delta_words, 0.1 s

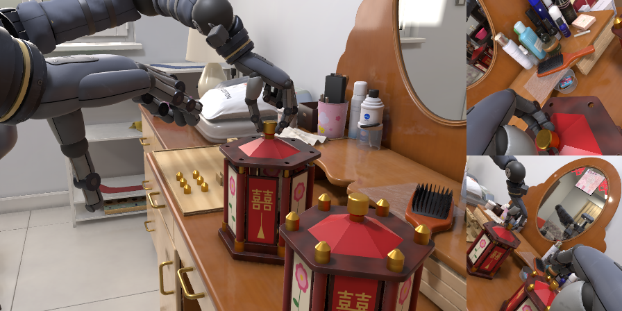R -94 140 413, 31 86 40, 53 -50 68, 96, tips 15 -12 123, 21 106 124, 4 106 125, -13 107 122, -28 104 102. L 70 220 815, 2 100 1, -100 1 7, 18, tips 15 -30 124, 24 -63 125, 6 -62 125, -10 -42 56, -22 -42 51. Base. Camera 462, 0 32 95, 100 -1 0

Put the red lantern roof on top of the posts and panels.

R right 0t500500500 L down 5 close 14t501483495i498510497m500506497r500500500l501501500 B500500500
